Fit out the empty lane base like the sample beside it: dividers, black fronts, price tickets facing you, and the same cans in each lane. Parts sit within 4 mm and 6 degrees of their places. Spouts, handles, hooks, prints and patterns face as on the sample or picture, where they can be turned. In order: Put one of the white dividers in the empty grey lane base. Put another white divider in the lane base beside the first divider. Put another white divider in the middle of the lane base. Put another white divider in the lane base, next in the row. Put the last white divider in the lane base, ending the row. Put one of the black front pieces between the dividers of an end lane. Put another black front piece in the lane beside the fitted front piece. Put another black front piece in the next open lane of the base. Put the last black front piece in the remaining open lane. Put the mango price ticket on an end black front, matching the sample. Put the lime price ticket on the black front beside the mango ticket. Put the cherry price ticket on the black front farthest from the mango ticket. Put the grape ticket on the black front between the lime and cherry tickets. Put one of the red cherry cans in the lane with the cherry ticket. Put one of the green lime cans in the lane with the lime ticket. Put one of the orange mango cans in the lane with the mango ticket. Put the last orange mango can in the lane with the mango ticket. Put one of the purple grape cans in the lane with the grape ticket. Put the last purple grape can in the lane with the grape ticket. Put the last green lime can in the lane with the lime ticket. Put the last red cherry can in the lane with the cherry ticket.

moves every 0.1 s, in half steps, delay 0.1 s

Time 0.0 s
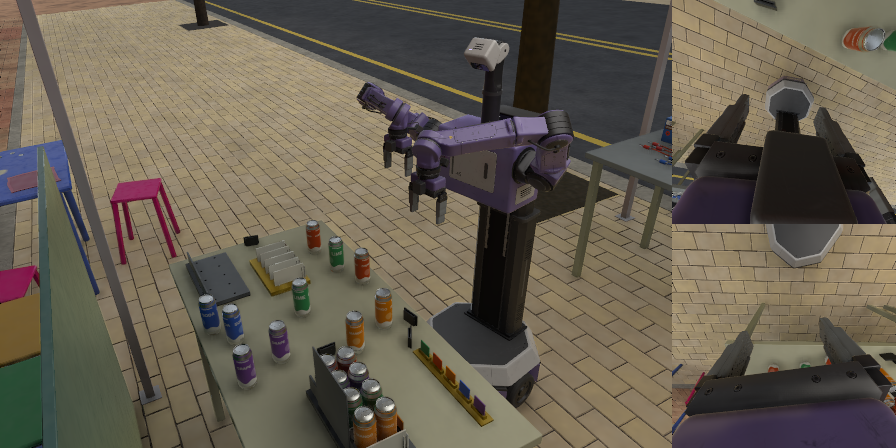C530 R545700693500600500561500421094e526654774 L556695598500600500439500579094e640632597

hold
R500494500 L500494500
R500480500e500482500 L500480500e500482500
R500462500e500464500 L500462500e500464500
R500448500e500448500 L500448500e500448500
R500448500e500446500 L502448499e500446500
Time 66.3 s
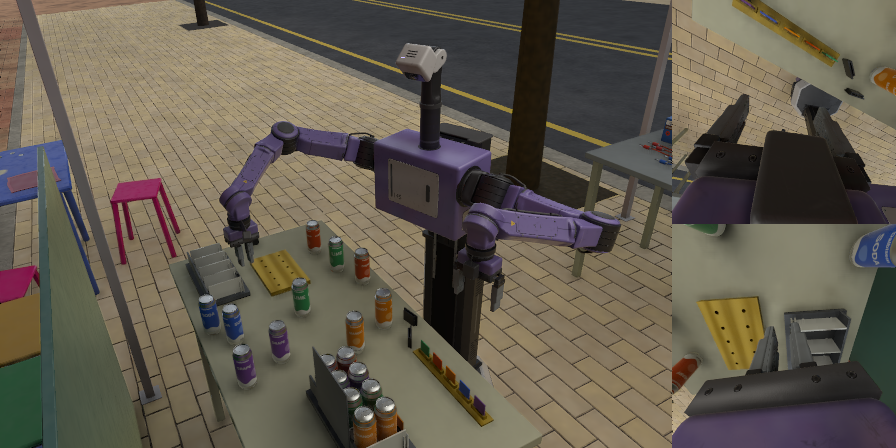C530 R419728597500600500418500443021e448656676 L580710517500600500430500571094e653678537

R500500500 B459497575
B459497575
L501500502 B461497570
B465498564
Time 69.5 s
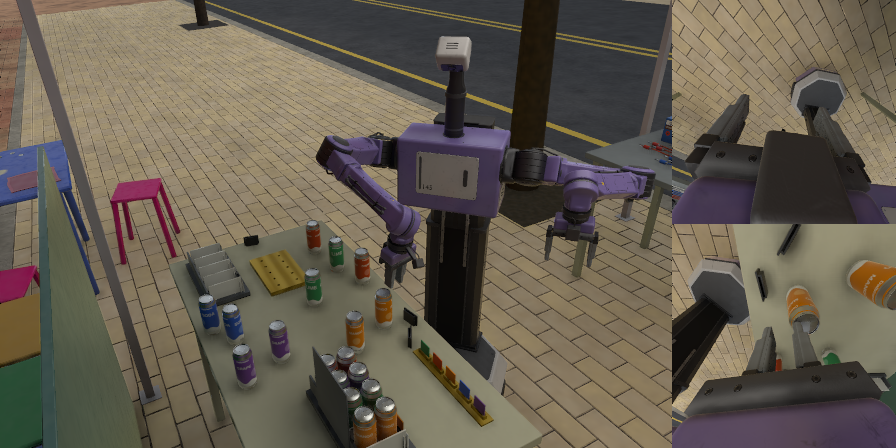C530 R531728562489598514421500438027e490651623 L645709552500600500409500540094e707678603

R554536497503508501500
R526560499
R506590499
R500602500
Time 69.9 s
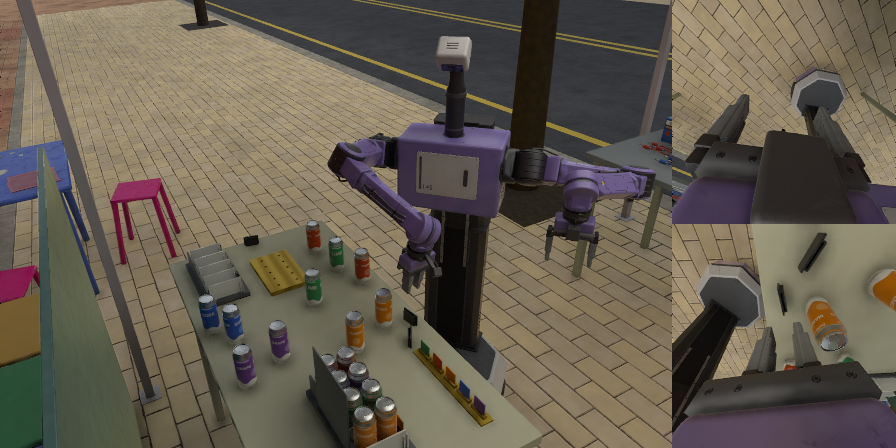C530 R540735562488598516419500442027e498655617 L645709552500600500409500540094e707678603

R500590500
R500566500
R500536500
hold
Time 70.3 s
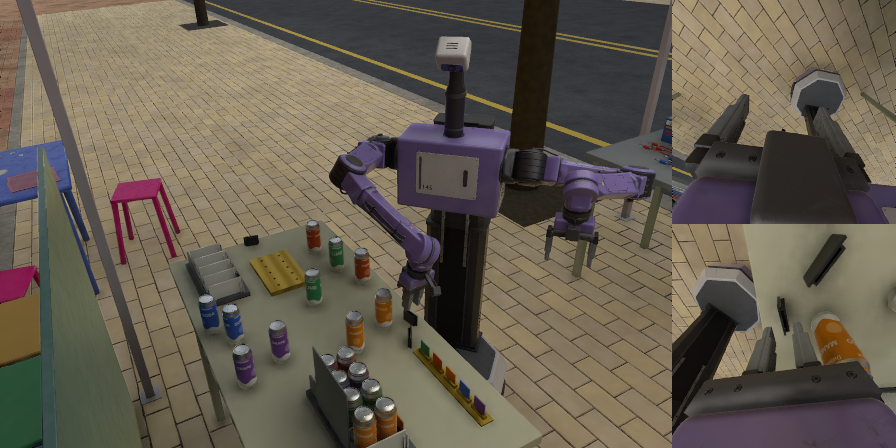C530 R540748562488598517419500442027e499663615 L644709552500600500409500540094e707678603

hold
hold
hold
R499508498
R499520498
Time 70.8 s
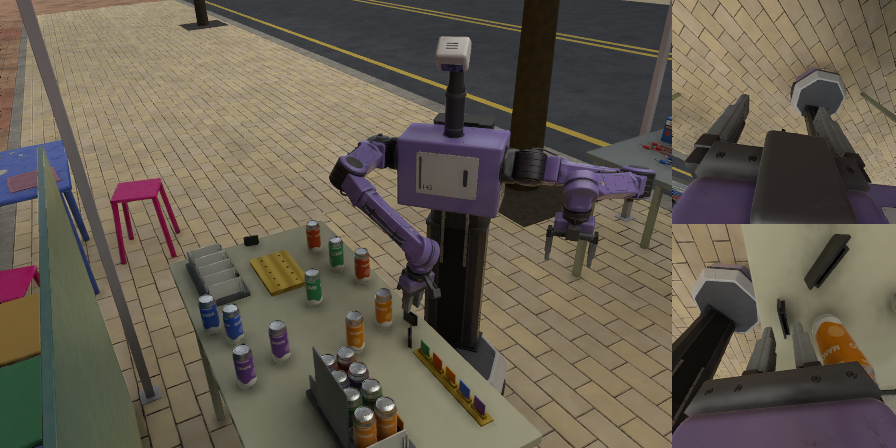C530 R540750562488598516419500442027e499665615 L644709552500600500409500540094e707678603

R499532498
R497540499
R497540499
R500538500
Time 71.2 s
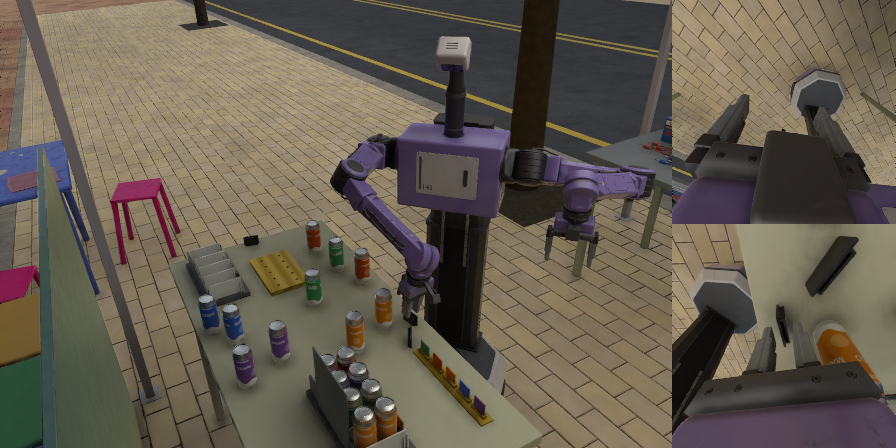C530 R540755561488598516419500442027e500667614 L644709552500600500409500540094e707678603

R500524500
hold
hold
R500500500500500500473
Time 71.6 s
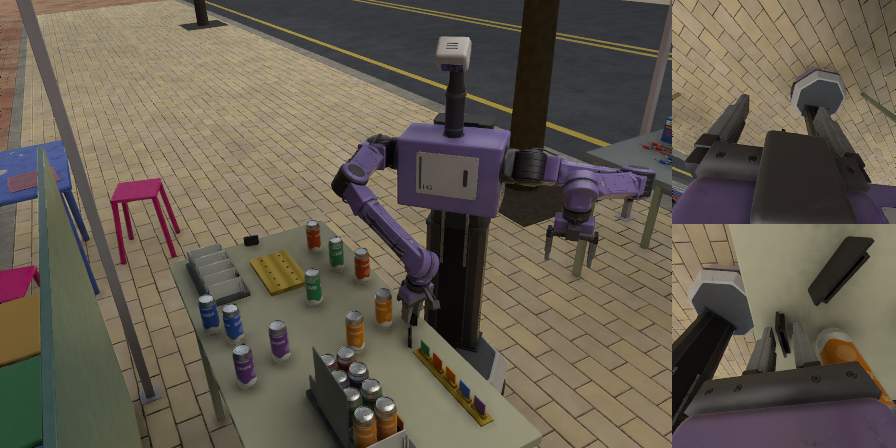C530 R540759561488598516419500442027e500670614 L644709552500600500409500540094e707678603

hold
hold
hold
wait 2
R500486500
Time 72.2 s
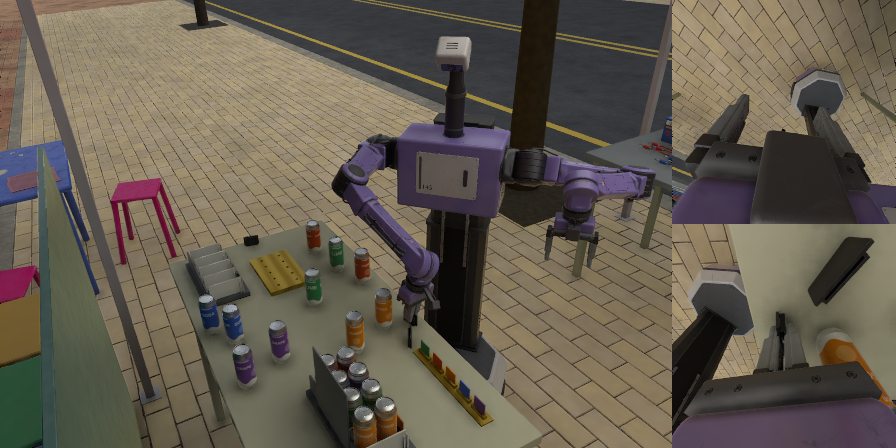C530 R540760561488598516419500442010e501670613 L644709552500600500409500540094e707678603

R500470500
R500436500
R501406502
R501378502
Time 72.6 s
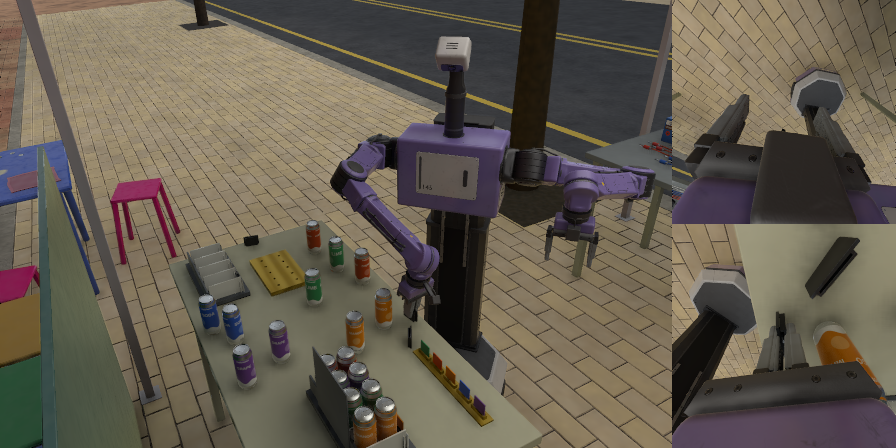C530 R540753561488598516419500442010e500668614 L644709552500600500409500540094e707678603

R496366502
R486374508500508500500
R468392517500520500500
R437426531500542500500
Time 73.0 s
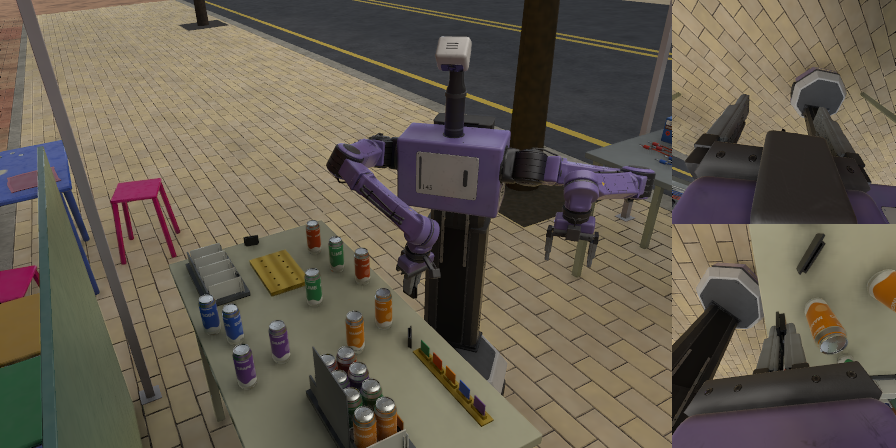C530 R539732562489598516418500443010e498656617 L645709552500600500409500540094e707678603

R409456546502562499500
R380482559502580499500
R362494568502592499500
R352500572503600501500
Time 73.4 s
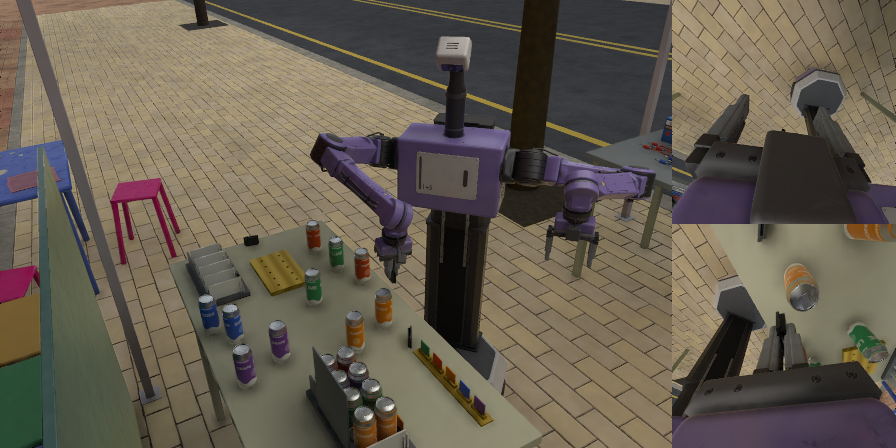C530 R524724570496598519403500476010e485650627 L644709552500600500409500540094e707678603

R351502574503602501500
R351502573503604501500
R349502573501602502500
R348502572503604501500
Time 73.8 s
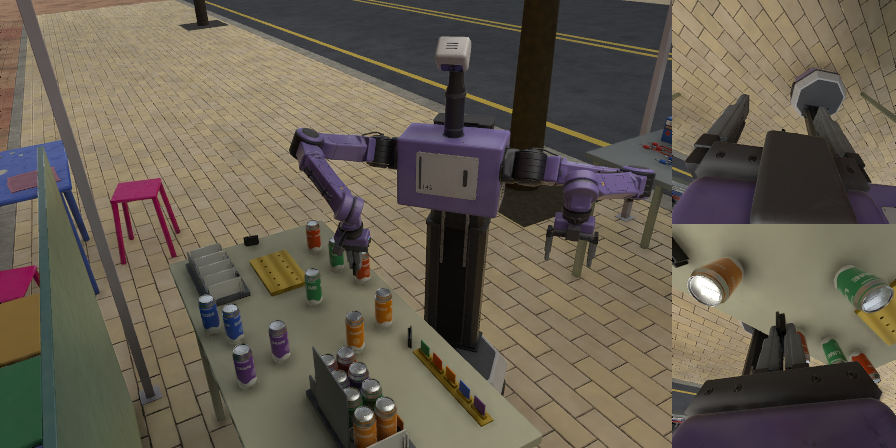C530 R499724582507598518406501535010e468652646 L644709552500600500409500540094e707678603

R348502572502602499500
R347502570502604499500
R345502571501602502500
R345502571501602502500
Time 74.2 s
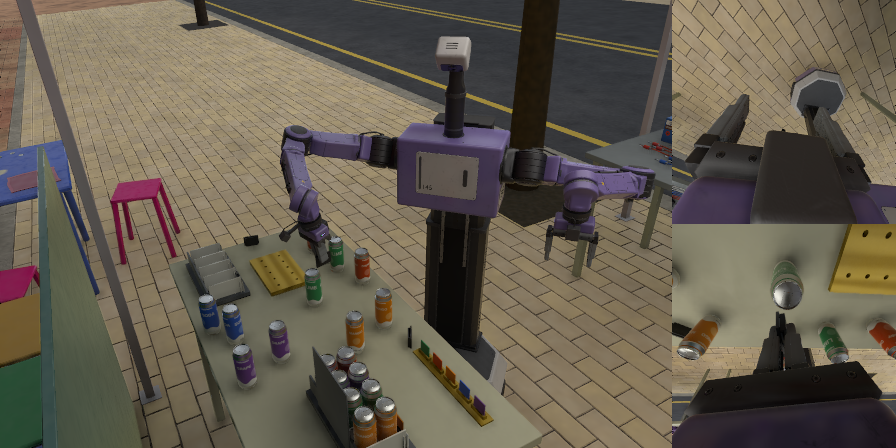C530 R473724593517598511442501582010e458657668 L644709552500600500409500540094e707678603

R345502569503602501500
R345502569503604501500
R342502568503604501500
R341504570503604501500
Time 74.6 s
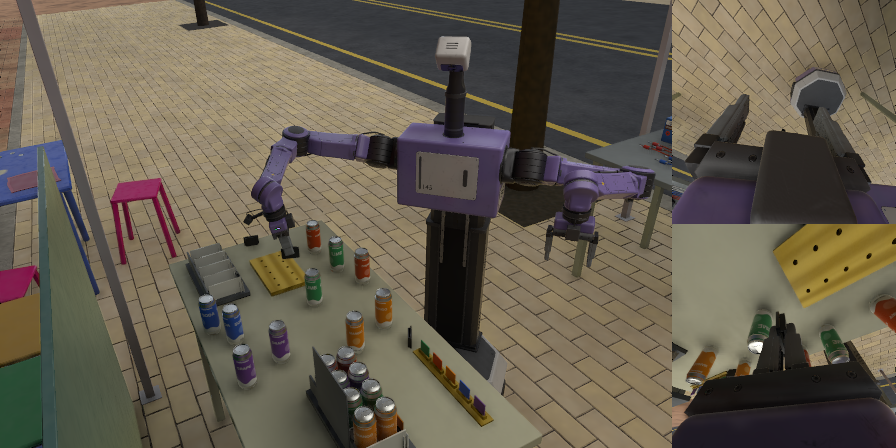C530 R448724605521598500498500600010e456663685 L644709552500600500409500540094e707678603

R341504570501602502500
R339502571501604502500
R341504570501602502500
R352514565501594502500
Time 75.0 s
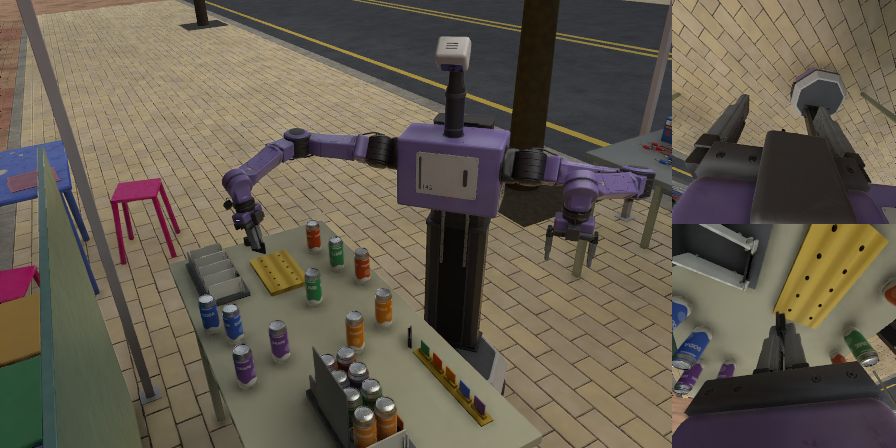C530 R422724617518598488555500584010e456668694 L644709552500600500409500540094e707678603

R370528557501582502500
R401554543501564502500
R430574530501544502500
R460576518501524502500
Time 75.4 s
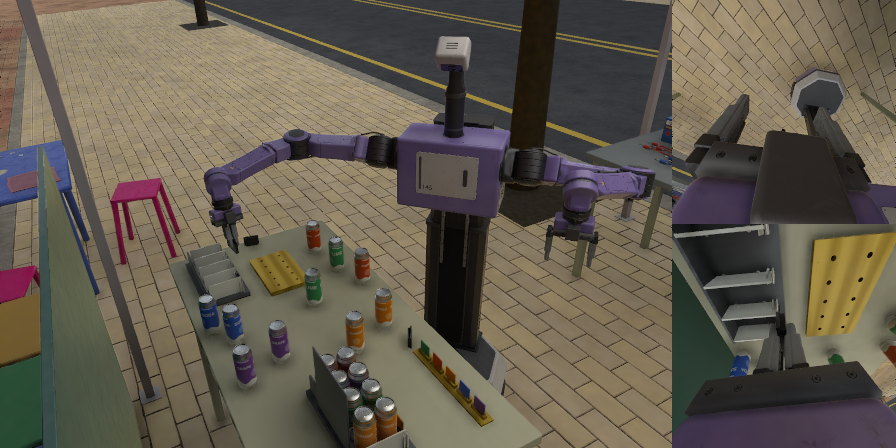C530 R401730626511598482586500551010e456669693 L644709552500600500409500540094e707678603

R480560509
R493534503501504502500
hold
R500504500
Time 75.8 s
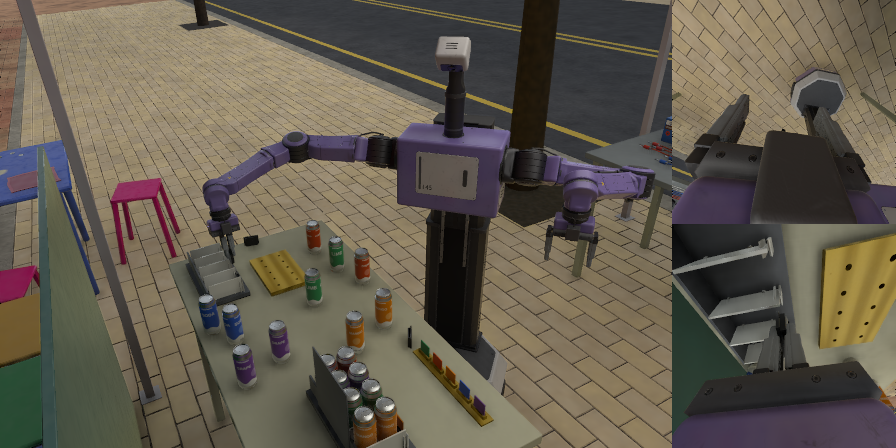C530 R398739627509598482590500545010e456671691 L644709552500600500409500540094e707678603

hold
hold
R502506499
R505512496
R505532498
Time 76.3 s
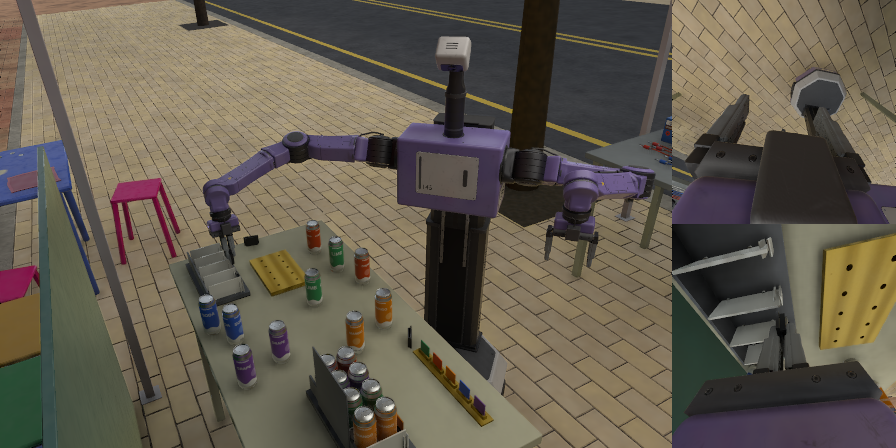C530 R398740627509598482590500544010e456671691 L644709552500600500409500540094e707678603

R504550498
R500566500
R498570501
R500562500
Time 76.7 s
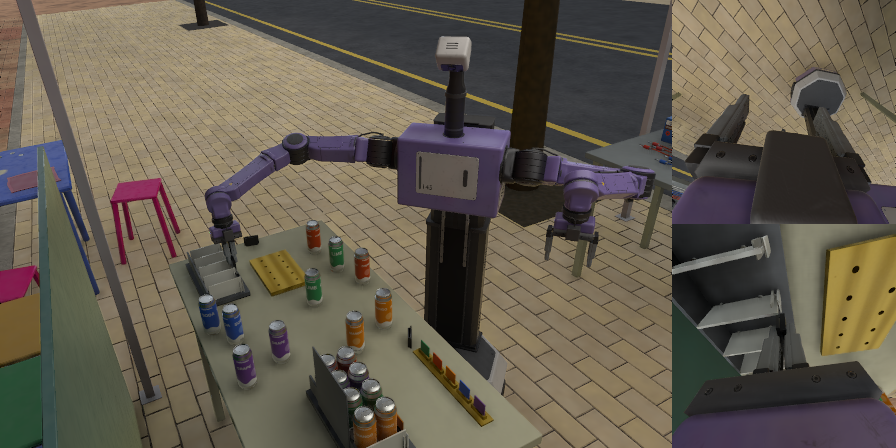C530 R398747627509598482590500544010e455672689 L644709552500600500409500540094e707678603

R500548500
R500528500
hold
hold
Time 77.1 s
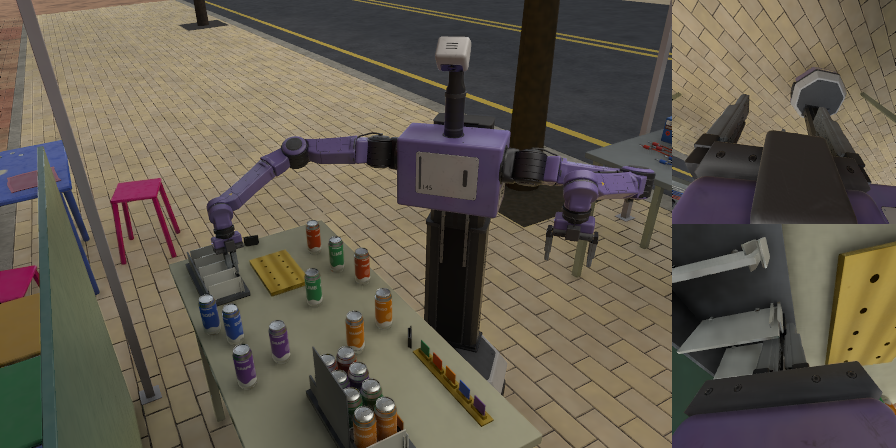C530 R398755627509598482590500544010e455674686 L644709552500600500409500540094e707678603

hold
hold
R500504500
R500502500500498500511
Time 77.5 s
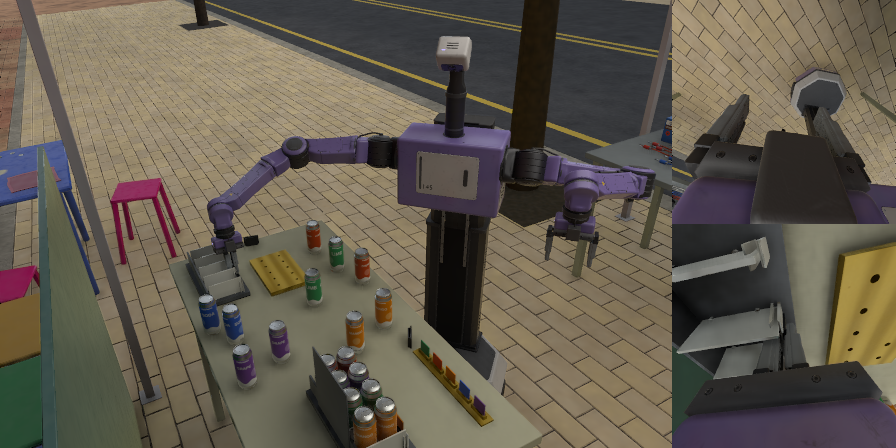C530 R398755627509598482590500544010e455674686 L645709552500600500409500540094e707678603

hold
hold
hold
hold
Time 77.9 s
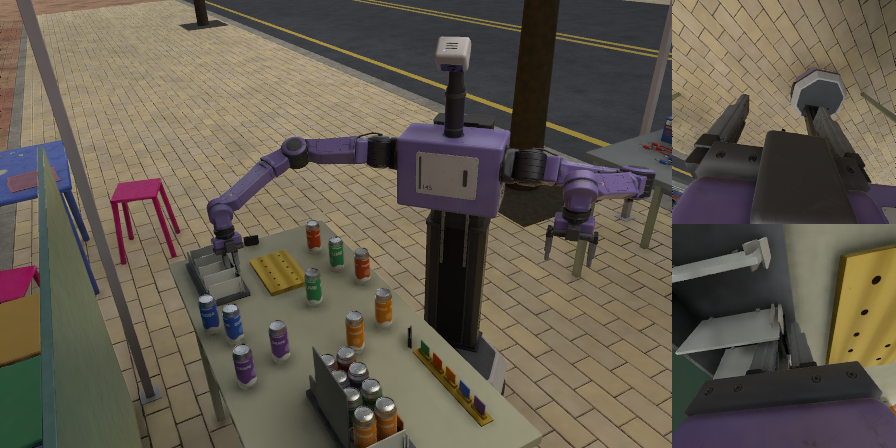C530 R398756627509598482589500545021e455674686 L644709552500600500409500540094e707678603

hold
hold
hold
R500486500
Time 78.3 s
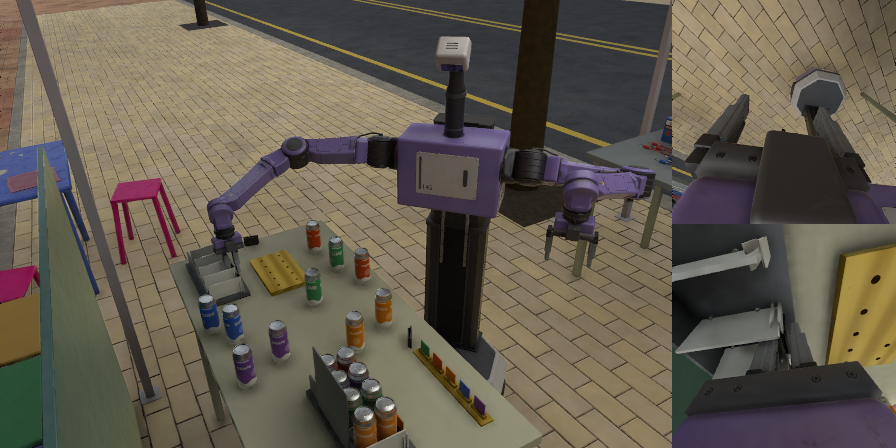C530 R398756627509598482589500545021e455674686 L644709552500600500409500540094e707678603

R500466500
R500430500
R502400499
R509384496500496500500
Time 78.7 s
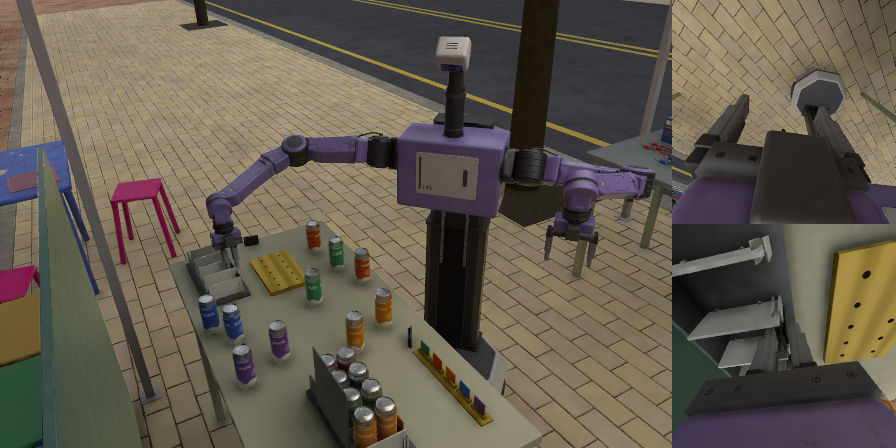C530 R398749626509598482589500545021e455673688 L644709552500600500409500540094e707678603

R521386488502490499506
R549412473503476501500
R578440454504460500500
R611470434505444502500
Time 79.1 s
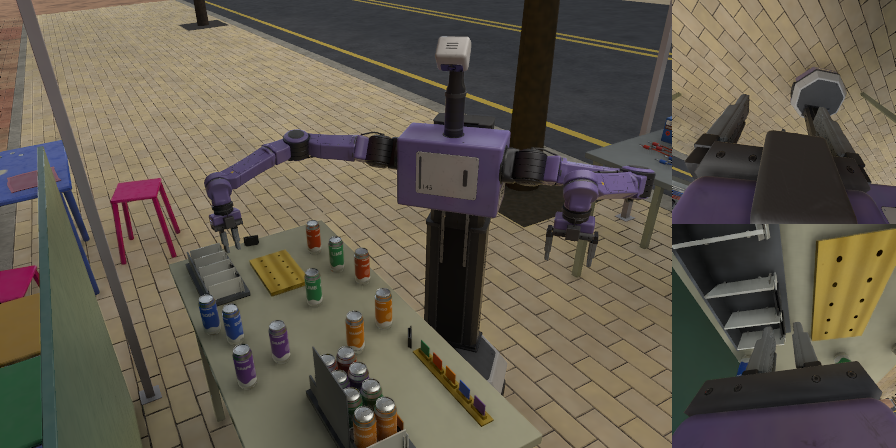C530 R403731624510598483585500552027e456669693 L644709552500600500409500540094e707678603

R631488421503432503500
R645498414504424505500
R652500409504420505500
R654500408504420505500e498478444
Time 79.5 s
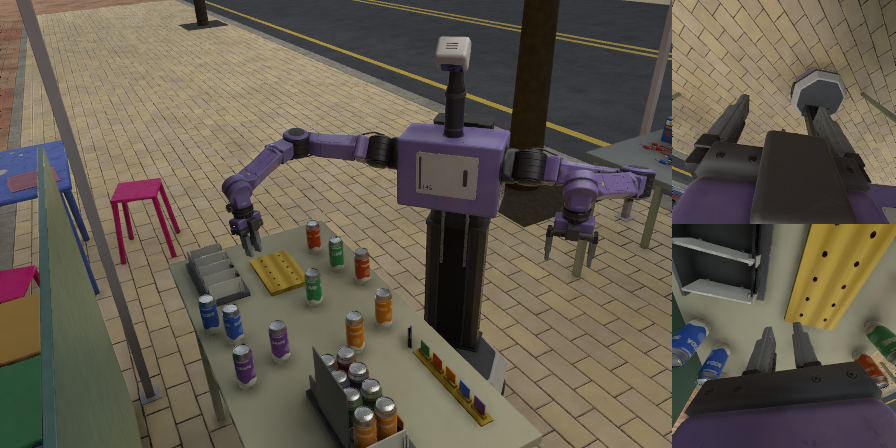C530 R424729611513599490559500581027e456667691 L644709552500600500409500540094e707678603

R654500408502420504500e500476432
R654500408502420504500
R654500408500420504500
R654502408500420504500
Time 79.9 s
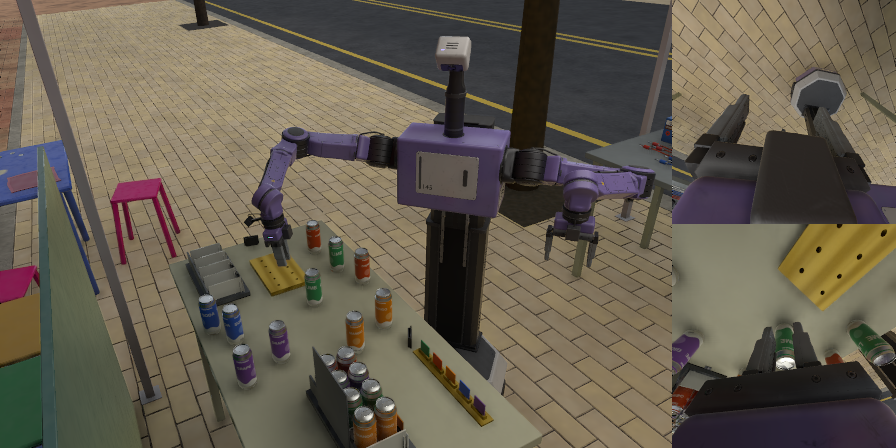C530 R447728597512599498522500597027e456663680 L644709552500600500409500540094e707678603

R653502406498420505500
R653502406498420505500
R652500404497420503500
R652500404497420503500
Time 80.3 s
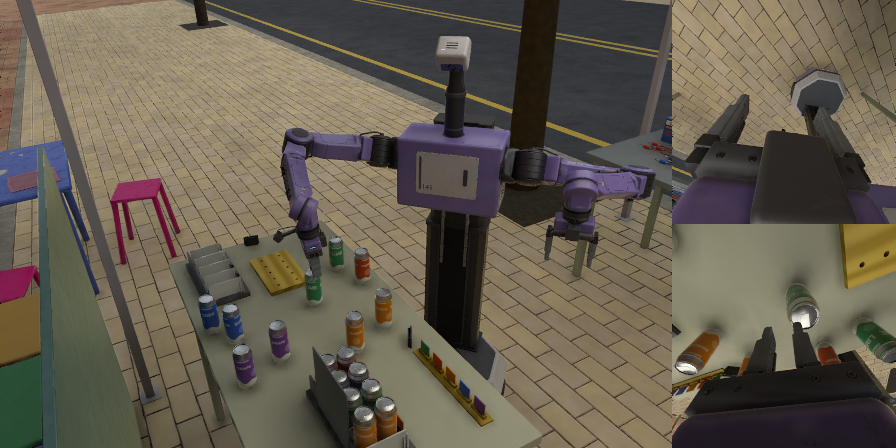C530 R475729580508600503470499596027e460657662 L644709552500600500409500540094e707678603

R652500404495420502500
R652502404495420502500
R654502403495420502500
R653500402495420502500
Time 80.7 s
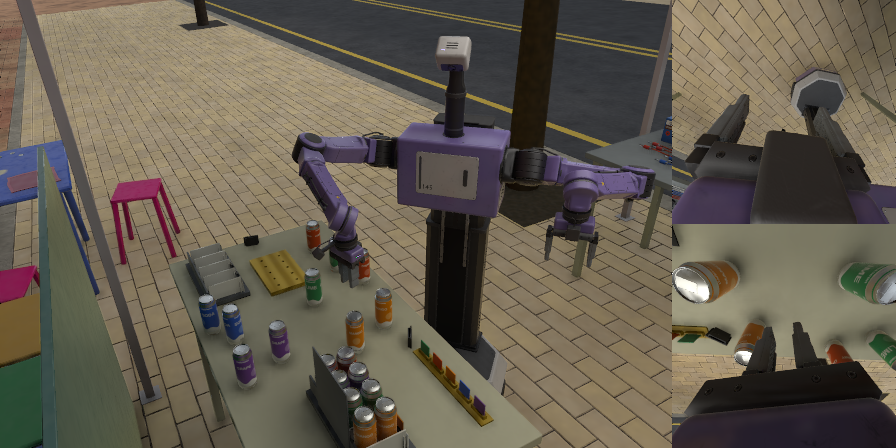C530 R500729564503600504431499572027e470654641 L644709552500600500409500540094e707678603

R653500402492422502500
R647504407494424501500
R635510416494430501500
R608532433494444501500
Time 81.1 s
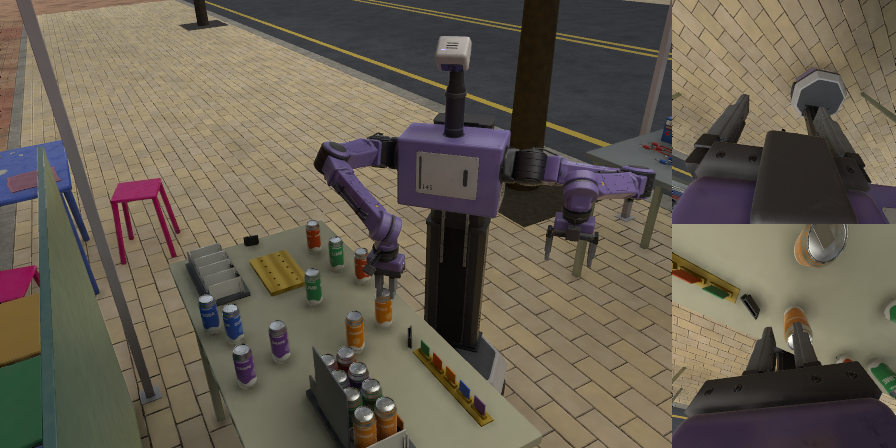C530 R525729548500600503406499534027e488656623 L644709552500600500409500540094e707678603

R581556450495460498500
R546586470495476498500
R521604484
R506596493
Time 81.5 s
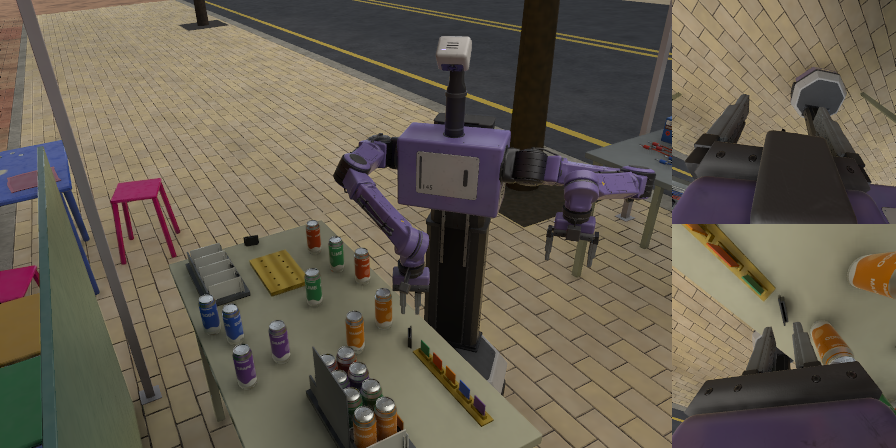C530 R538739540499600501401499512027e502663614 L645709552500600500409500540094e707678603

R501572497
R500540500
hold
hold
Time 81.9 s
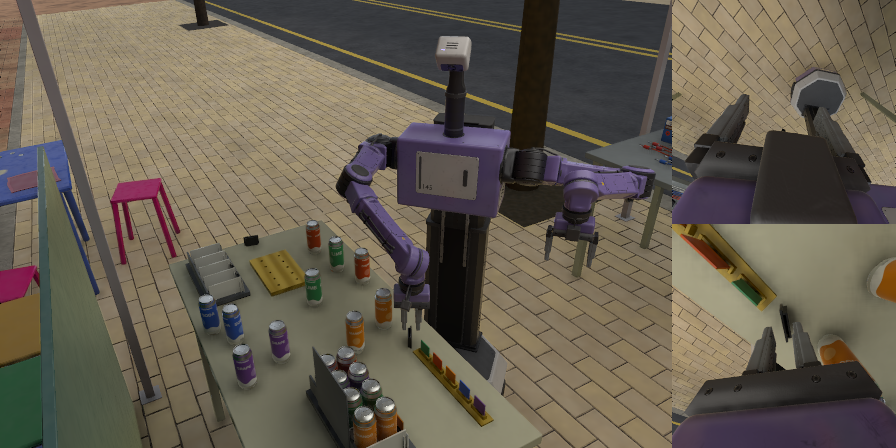C530 R538750539500600500401500511027e504670612 L644709552500600500409500540094e707678603

hold
hold
R496510500
R494520501
R492534502
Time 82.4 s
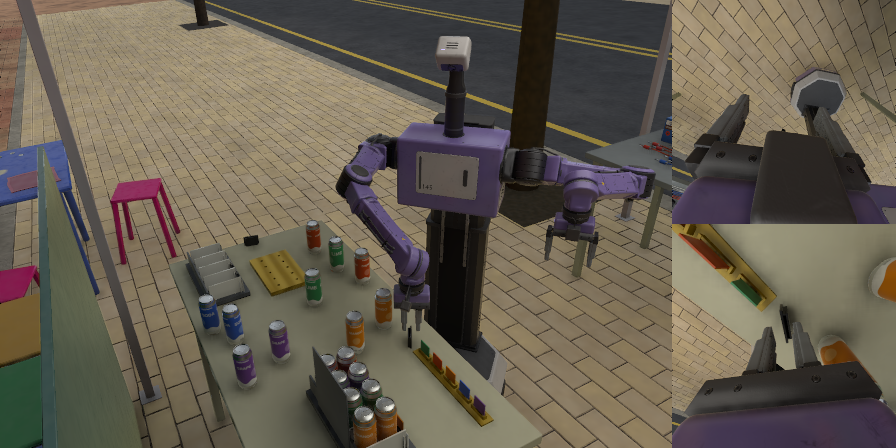C530 R538751540500600500401500511027e504671612 L644709552500600500409500540094e707678603

R496540502
R498540501
R500536500
R500524500500500500500
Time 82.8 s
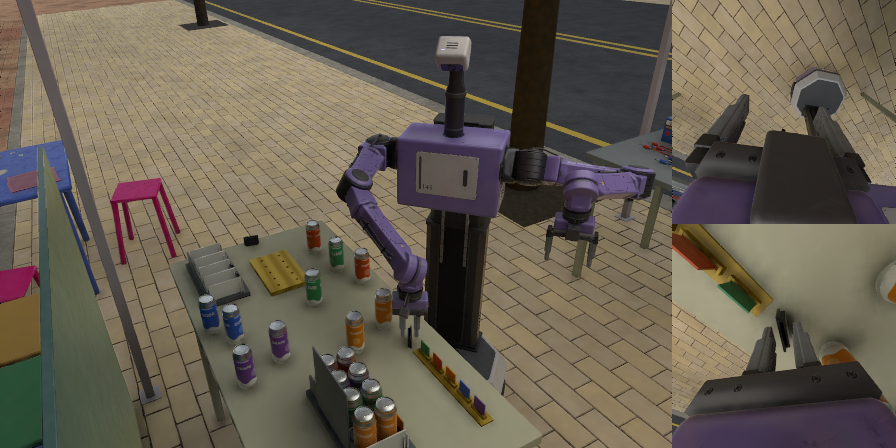C530 R537757540500600500401500511027e504674612 L644709552500600500409500540094e707678603

hold
hold
R500500500500500500473
hold
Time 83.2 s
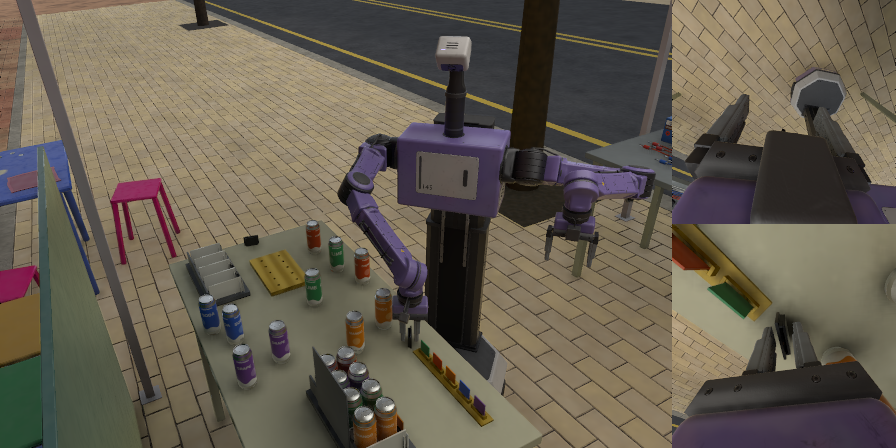C530 R537760540500600500401500511027e504676612 L644709552500600500409500540094e707678603

hold
hold
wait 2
R500484500
R500466500
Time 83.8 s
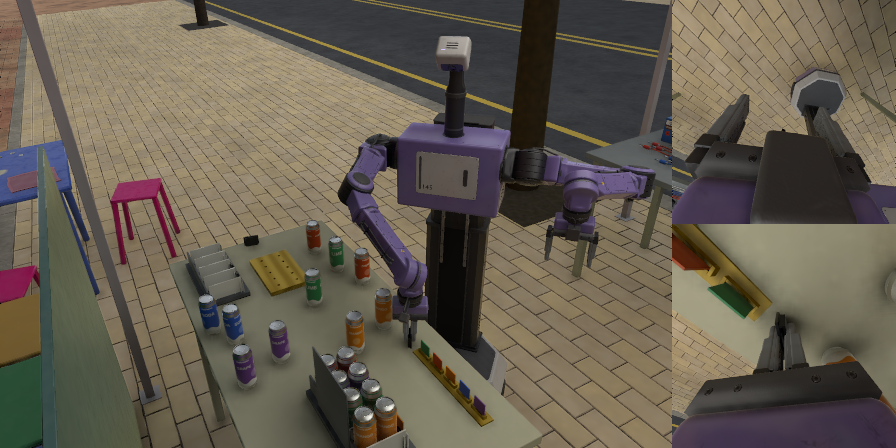C530 R537760540500600500401500511010e505676612 L644709552500600500409500540094e707678603

R500432500
R500402500
R500374500
R496362502
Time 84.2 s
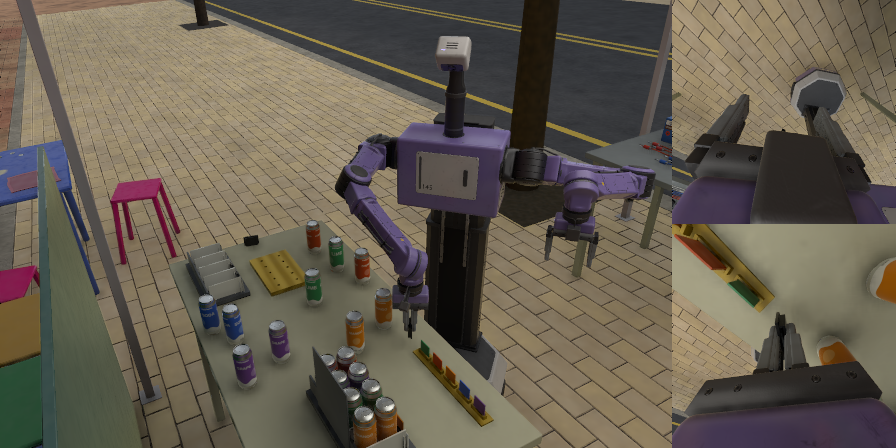C530 R537748539500600500401500511010e503671613 L644709552500600500409500540094e707678603

R489374509502506499500
R475396518502512499500
R448434535502528499500
R419464554500540500500
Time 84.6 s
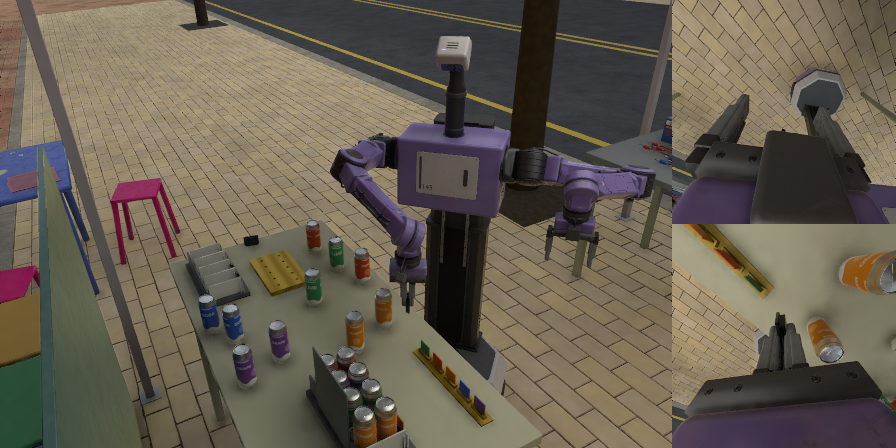C530 R535728541500600500401500515010e500659615 L645709552500600500409500540094e707678603

R389486575500554500500
R370494590502564499500
R358500598503570501500
R357500601503574501500
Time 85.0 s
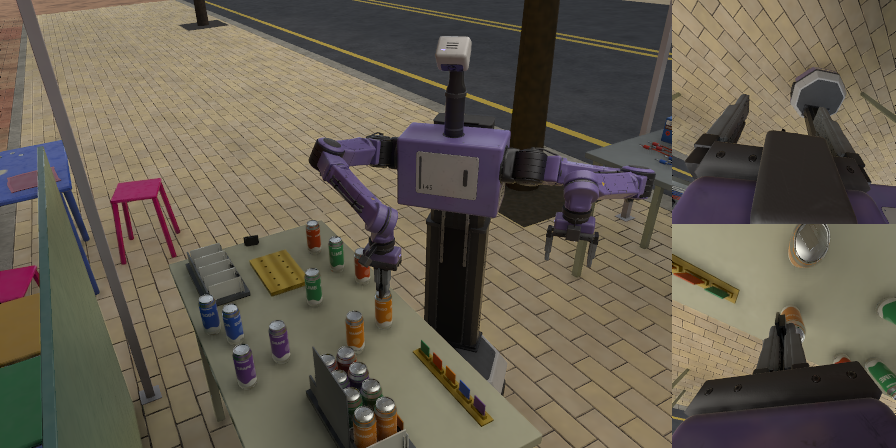C530 R520725551500600499409501540010e484654627 L644709552500600500409500540094e707678603

R357502601503574501500
R355502601503574501500
R355502601502574499500
R355502601502574499500
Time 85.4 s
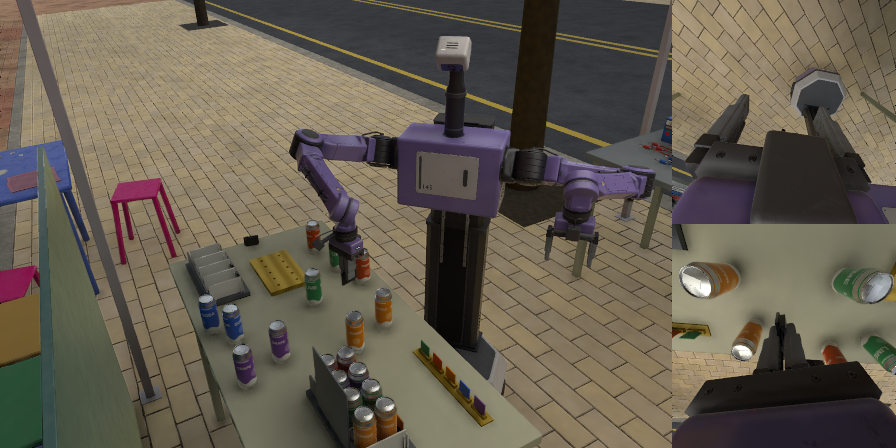C530 R496725568500600500434500575010e468653646 L644709552500600500409500540094e707678603

R355502601503574501500
R353502602503574501500
R352502600503574501500
R352502600501574502500
